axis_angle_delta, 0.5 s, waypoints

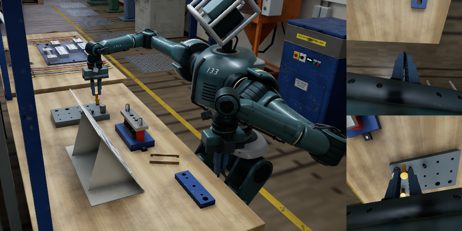R 419 -459 162, 0 -1 -100, 100 1 0, 17. L 287 400 240, -1 -1 -100, -99 16 0, 5. Base. Camera 789 1099 809, -40 -81 -43, -90 43 4

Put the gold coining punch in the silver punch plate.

right position: -8.9 17.8 3.6; rotation: 0.80 0.28 0.53 0.8; gripper: 0.0
left position: 0.0 0.0 0.0; gripper: 0.0
